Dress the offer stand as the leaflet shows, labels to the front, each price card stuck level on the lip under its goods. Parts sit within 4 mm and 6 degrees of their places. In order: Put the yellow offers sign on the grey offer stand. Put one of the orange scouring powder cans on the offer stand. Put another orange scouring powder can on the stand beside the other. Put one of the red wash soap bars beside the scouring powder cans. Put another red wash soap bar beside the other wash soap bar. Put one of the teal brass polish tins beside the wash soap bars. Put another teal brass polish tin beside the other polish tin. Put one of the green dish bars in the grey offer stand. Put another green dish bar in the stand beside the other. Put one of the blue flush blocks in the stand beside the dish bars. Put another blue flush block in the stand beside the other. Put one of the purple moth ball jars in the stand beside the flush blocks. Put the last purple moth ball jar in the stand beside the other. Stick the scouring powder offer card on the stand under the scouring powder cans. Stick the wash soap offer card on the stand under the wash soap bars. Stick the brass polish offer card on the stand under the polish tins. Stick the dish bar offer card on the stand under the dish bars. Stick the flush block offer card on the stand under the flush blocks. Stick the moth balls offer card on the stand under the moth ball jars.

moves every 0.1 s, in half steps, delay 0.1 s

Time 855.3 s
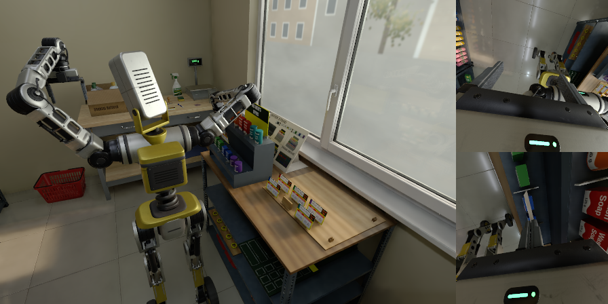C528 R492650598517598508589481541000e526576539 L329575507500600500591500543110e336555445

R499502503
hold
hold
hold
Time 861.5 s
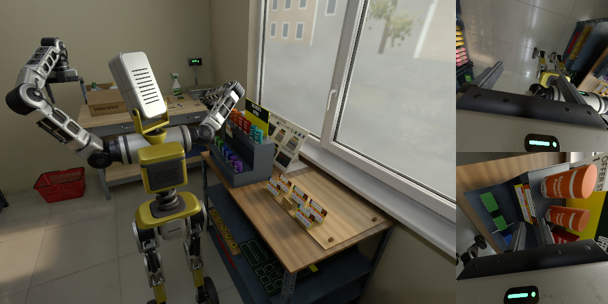C528 R495645627553582522576443531027e508579564 L329575507500600500590500543110e336555444

R554460424494498514500e599548429
R548466434495498512500e580556440
R543468438494500510500
R542470441494500510500e547540446
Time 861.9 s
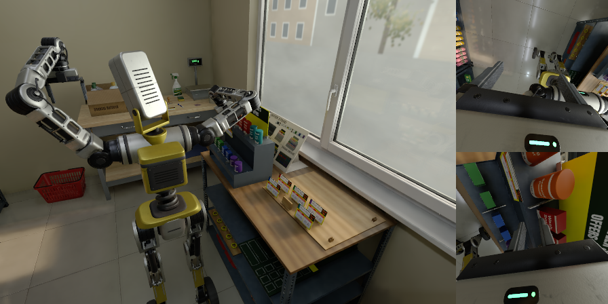C528 R506637612543588519581452534027e528587549 L329575507500600500590500543110e336555444

R541474442494500510500e532508438
R541476444493500508500e518476429
R544474440493500508500e508454413
R557474421493502512500e502450383
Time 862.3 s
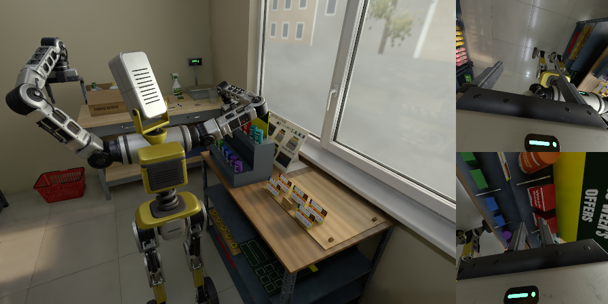C528 R515631600537592516584460537027e536590535 L329575507500600500590500543110e336555444

R571478400493502517500e504474364
R578486392492500520500
R578494392491498518500e506530381
R578498392491500518500e499538394
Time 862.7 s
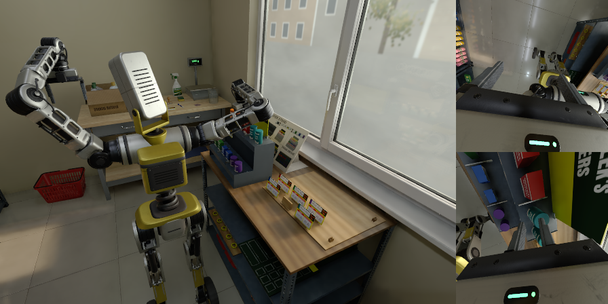C528 R530627579525596511588473539027e537585508 L329575507500600500590500543110e336555444

R580500396491500518500e491536404
R589500405490500516500
R599502416490498516500
R608512433490498516500
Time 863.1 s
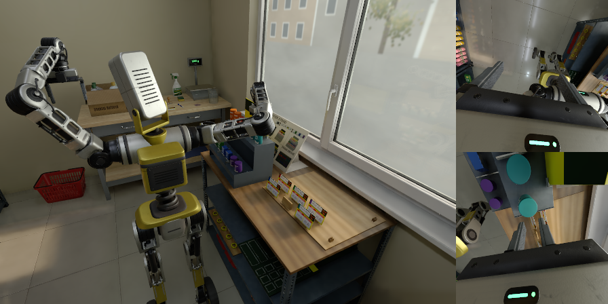C528 R548628557511599506591487540027e536593487 L329575507500600500590500543110e336555444

R608532449490500516500
R589568463490500516500e510516511
R565600474490498516500e513528513
R550618480491498513500e519546515
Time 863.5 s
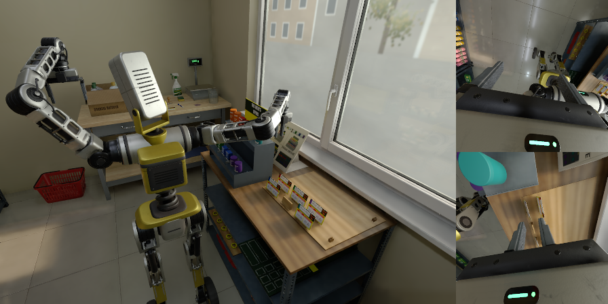C528 R568639547497600499591503541027e536597485 L329575507500600500590500543110e336555444

R543624483491500513500
R539624485491500513500
R539622483493498512500
R539616483493498512500
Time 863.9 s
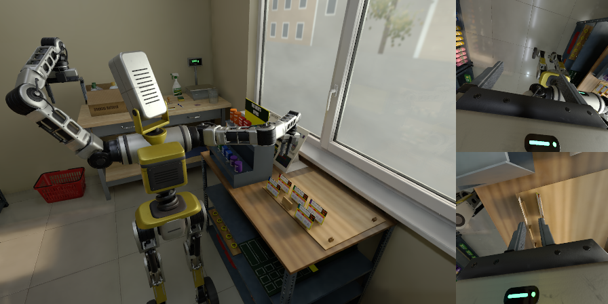C528 R578666543485599493590516541027e540607489 L329575507500600500590500543110e336555444

R535602485493500512500e517554547
R524574490495500509500
R515546495497500504500
R507522496498500501500
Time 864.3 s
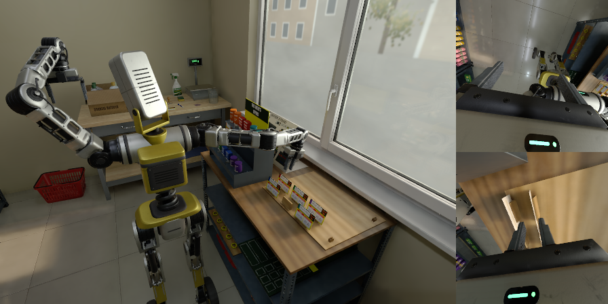C528 R584685540477597489587526541027e543618498 L329575507500600500590500543110e336555444

hold
hold
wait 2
R500502500
R498512496
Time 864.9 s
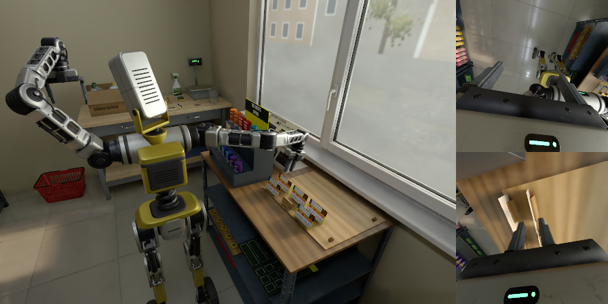C528 R584687540477597489587526541027e544619500 L329575507500600500590500543110e336555444

R496526496
R493538495500498500500
R491544495
R491538495
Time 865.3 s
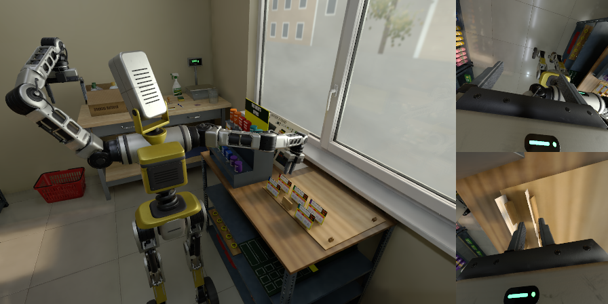C528 R583692539477597488587526541027e544621499 L329575507500600500590500543110e336555444

R492530497
R496516497
hold
R500500500
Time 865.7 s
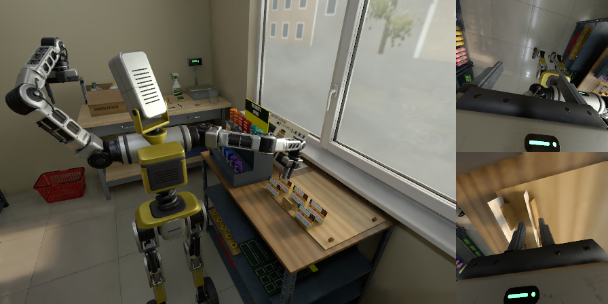C528 R582699538477597488587526542027e543624499 L329575507500600500590500543110e336555444

hold
R500500500500500500473
hold
hold
hold
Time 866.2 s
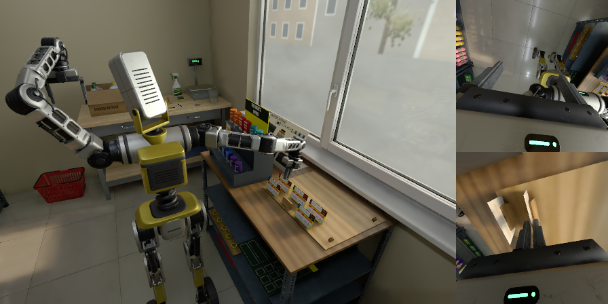C528 R582699538477597488587526542000e543624499 L329575507500600500590500543110e336555444

R500496500
R503480501
R505462502
R506442504
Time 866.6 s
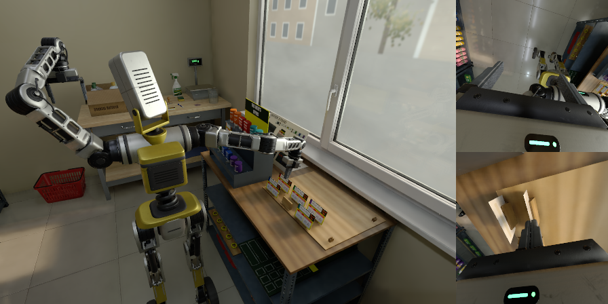C528 R582697538477597488587526542000e543623499 L329575507500600500590500543110e336555444

R506424504502500499500e501472488
R505402502503500496500e496462482
R504382500504500494500e494452479
R503370501505500491500
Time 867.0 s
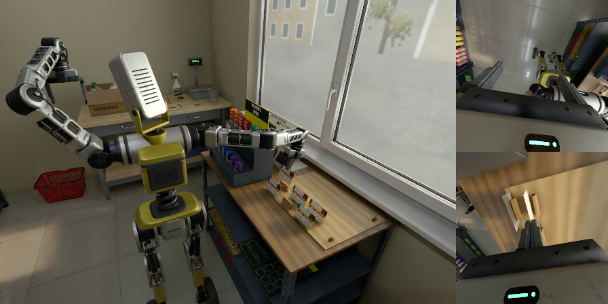C528 R584681539478597490588524542000e543616496 L329575507500600500590500543110e336555444

R502366499505502491500
R500366500503502492500
R501364502503500492500
R503364501505500493500e483428511
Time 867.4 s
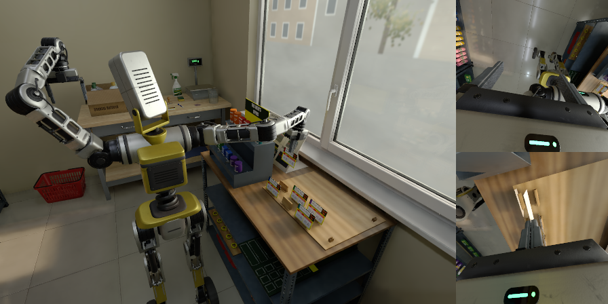C528 R584652539485599493589517542000e541603493 L329575507500600500590500543110e336555444

R502364499505500493500e479426517
R495366503505500491500
R480372510505500491500
R448394526505500488500
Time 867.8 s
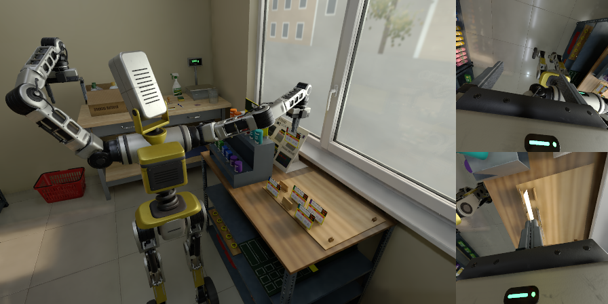C528 R584622539491600496590509542000e536588496 L329575507500600500590500543110e336555444

R417422539505502488500
R392456547506502490500
R381484552505500491500e484492468
R377498554505500491500e497506481
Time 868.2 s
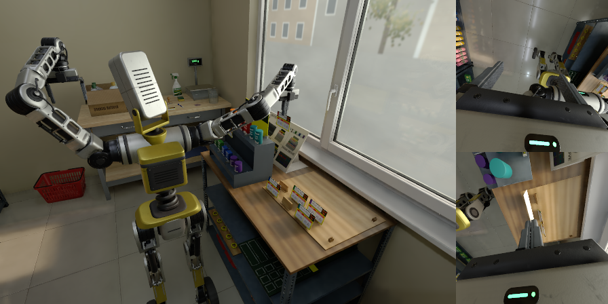C528 R568605547500600500591500542000e530578492 L329575507500600500590500543110e336555444

R375500555505502493500e503508496
R375500553505502493500e504500512
R375502555505500493500e511500530
R375502555505500493500e510494547
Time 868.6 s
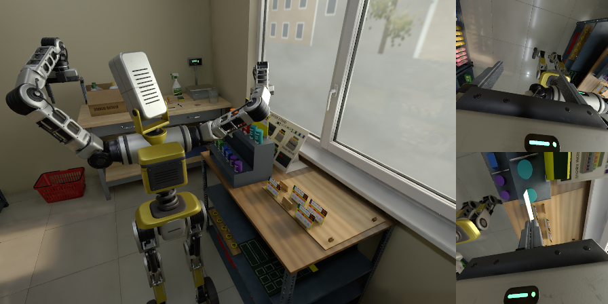C528 R541604558508600503591492542000e530578491 L329575507500600500590500543110e336555444

R375500555504500494500
R379500553504500494500e493470563
R390500548504502496500e493472566
R418502536505502497500e486476549
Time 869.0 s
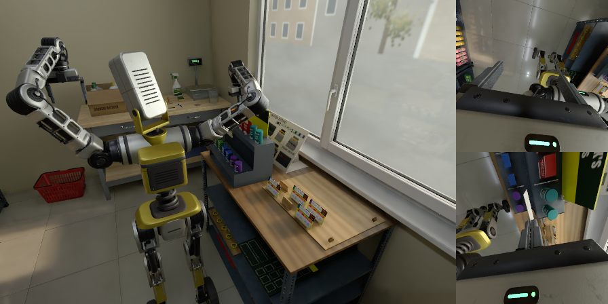C528 R515604570515599506590484542000e529574503 L329575507500600500590500543110e336555444

R447502524504500498500
R472500511
hold
hold
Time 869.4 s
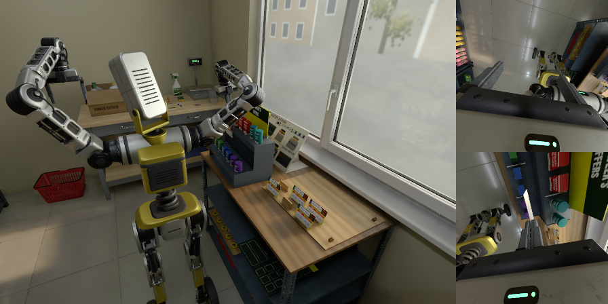C528 R502604575517598508589481541000e526569510 L329575507500600500590500543110e336555444

hold
B499500499
B490500492
B475500479
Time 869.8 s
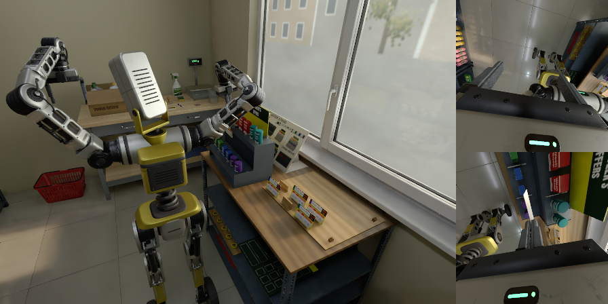C528 R502604575517598508590482541000e526569510 L329575507500600500591500542110e336555444

B461501466
R506498490 B454502460
L503500496 B455502461
L497502504 B465501469
